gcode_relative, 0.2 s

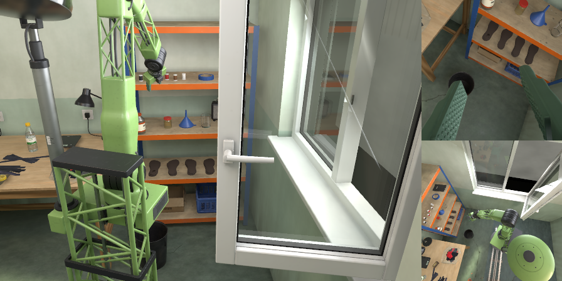R 617 114 508, 61 35 -71, 77 -49 41, 61. Base. Camera -992 -646 974, 88 25 -40, 27 -96 1

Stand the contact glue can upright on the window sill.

G91 G1 X2.8 Y0.8 Z-0.9 A0.0 B0.0 C0.0 S93.7
